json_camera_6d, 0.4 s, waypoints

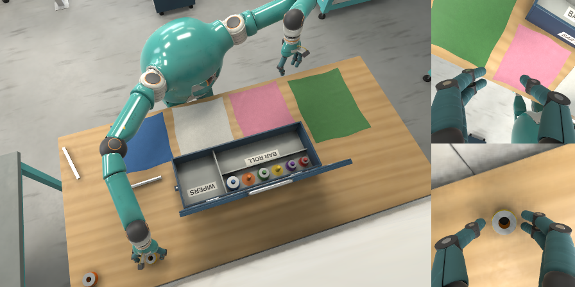R -251 446 1068, 2 68 74, -100 4 -1, 61, tips 0 -40 145, 12 39 147, -12 39 146. L 316 -327 1180, 15 50 85, -76 61 -23, 58, tips 0 38 145, 12 -37 147, -12 -37 147. Base. Camera 1180, -2 -39 -92
{"right": {"position": [-0.251, 0.446, 1.068], "rotation": [0.035, 0.736, -0.677, -0.999, 0.038, -0.010], "gripper": 0.061, "thumb": [0.000, -0.040, 0.145], "index": [0.012, 0.039, 0.147], "middle": [-0.012, 0.039, 0.146]}, "left": {"position": [0.316, -0.327, 1.180], "rotation": [0.635, 0.609, -0.475, -0.758, 0.611, -0.228], "gripper": 0.058, "thumb": [0.000, 0.038, 0.145], "index": [0.012, -0.037, 0.147], "middle": [-0.012, -0.037, 0.147]}, "base": [0.000, 0.000, 0.000]}

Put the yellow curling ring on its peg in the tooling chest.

{"right": {"position": [-0.251, 0.446, 1.069], "rotation": [0.036, 0.734, -0.678, -0.999, 0.041, -0.010], "gripper": 0.052, "thumb": [0.000, -0.035, 0.145], "index": [0.012, 0.034, 0.147], "middle": [-0.012, 0.034, 0.146]}, "left": {"position": [0.316, -0.327, 1.180], "rotation": [0.635, 0.609, -0.475, -0.758, 0.612, -0.228], "gripper": 0.057, "thumb": [0.000, 0.038, 0.145], "index": [0.012, -0.037, 0.146], "middle": [-0.012, -0.036, 0.147]}, "base": [0.000, 0.000, 0.000]}
